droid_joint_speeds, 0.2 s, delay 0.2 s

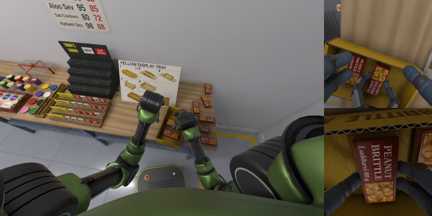R joints -15 -17 131 -17 -75 -134, 418 -134 38, 11 24 -96, -89 46 1, 40, tips 0 -28 145, 12 29 146, -12 29 147. L joints -38 11 128 -16 -101 -163, 435 -19 167, 0 0 -100, 98 -21 0, 64, tips 0 41 145, 12 -40 147, -12 -40 146. Torso joints 598. Base. Camera 100 -9 769, 52 -6 -85, -12 -99 0

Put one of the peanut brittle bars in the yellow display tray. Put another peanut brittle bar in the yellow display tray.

[-0.21, -0.16, 0.11, -0.14, -0.02, 0.21, 0.80, 0.000, 0.000, 0.000, 0.000, 0.000, 0.000, 0.000, 0.000, 0.000, 0.00, 0.00, 0.00, 0.00, 0.00, 0.00, 0.49, 0.000, 0.000, 0.000, 0.000, 0.000, 0.000, 0.000, 0.000, 0.000, 0.000, 0.000, 0.000, 0.00]
